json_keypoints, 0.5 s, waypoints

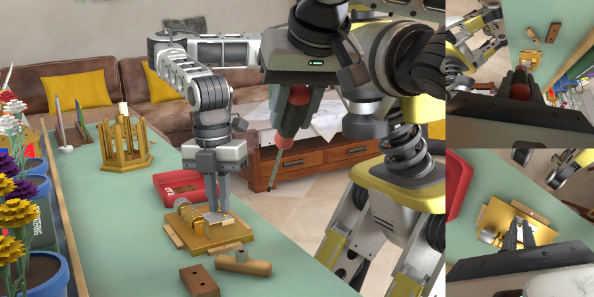R 350 -20 39, 0 0 -100, -69 73 0, 13. L 328 225 241, -1 -53 -85, 97 -21 13, 29. Base. Camera 648 797 388, -35 -90 -27, -92 38 -9
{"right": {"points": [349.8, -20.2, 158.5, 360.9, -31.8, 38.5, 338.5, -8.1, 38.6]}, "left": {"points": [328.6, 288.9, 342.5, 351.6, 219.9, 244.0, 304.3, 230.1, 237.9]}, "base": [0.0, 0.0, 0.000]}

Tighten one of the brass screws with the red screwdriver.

{"right": {"points": [350.0, -20.5, 158.3, 361.8, -25.1, 38.3, 337.7, -15.3, 38.3]}, "left": {"points": [328.3, 289.0, 342.6, 346.5, 221.0, 243.5, 308.8, 229.1, 238.6]}, "base": [-0.2, 0.0, 0.000]}
